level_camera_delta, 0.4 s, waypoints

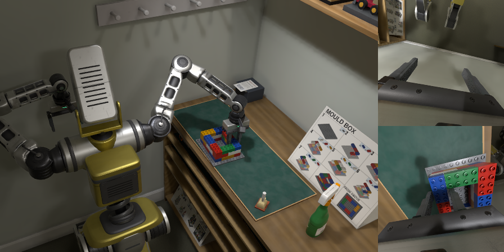R 238 1145 1322, 0 100 0, -91 0 -41, 40. L -487 1041 1285, 0 100 0, -89 0 -46, 110. Base. Camera 1216, 2 63 78, 100 -3 0

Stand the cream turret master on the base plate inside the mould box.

R500475495500500501500 L499500500 B500500500
